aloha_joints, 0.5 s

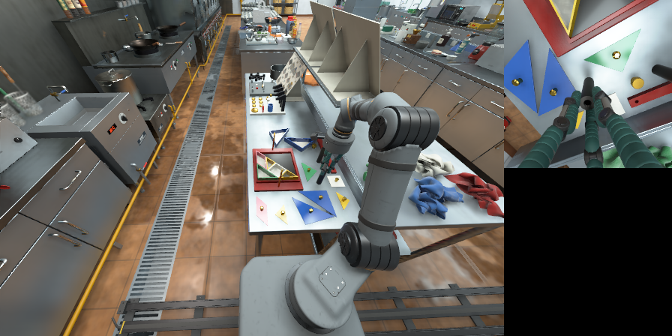R joints 56 -49 25 92 -22 76 46, 511 -180 930, -4 0 -100, 97 26 -4, 22. Torso joints 680. Base. Camera 18 167 1511, 66 -2 -75, -3 -100 0
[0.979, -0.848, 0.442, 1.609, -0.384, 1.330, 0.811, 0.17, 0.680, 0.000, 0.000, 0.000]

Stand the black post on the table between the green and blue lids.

[0.990, -0.861, 0.467, 1.641, -0.359, 1.260, 0.837, 0.09, 0.680, 0.000, 0.000, 0.000]
